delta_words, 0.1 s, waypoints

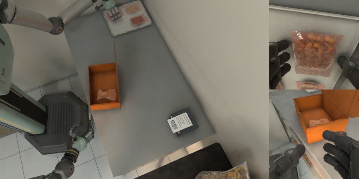R -245 1017 220, 19 43 88, 98 -4 -19, 30, tips 0 -24 144, 23 23 146, 0 23 146, -23 23 146. L -144 1143 1038, 24 97 4, -40 6 91, 80, tips 0 49 145, 23 -49 146, 0 -48 147, -23 -48 147. Base. Camera 1929, 0 93 37, 100 0 0

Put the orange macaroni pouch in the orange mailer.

R right 0 tipaway 0 open 1t500500500i500500500m500500500r500500500 L open 1t500500500i500502500m500502500r500502500 B500500500
